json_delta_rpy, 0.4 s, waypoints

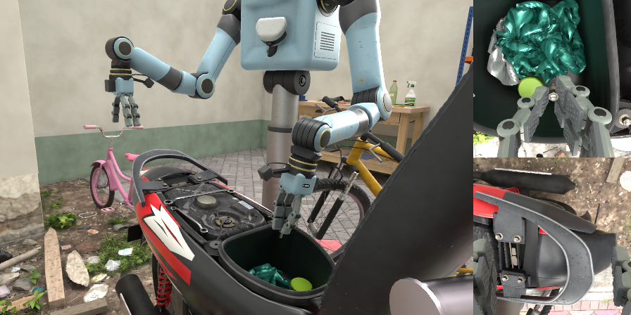R 515 -241 926, 0 0 -100, 0 -100 0, 104. L 389 318 731, 16 -13 -98, -35 -94 7, 7. Camera 946 731 1057, -68 -70 -22, -72 69 3

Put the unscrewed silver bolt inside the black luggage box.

{"right": {"position": {"x": 0.1, "y": 0.0, "z": -0.1}}, "left": {"position": {"x": 12.4, "y": -10.1, "z": -75.8}, "grip": 0.00}}
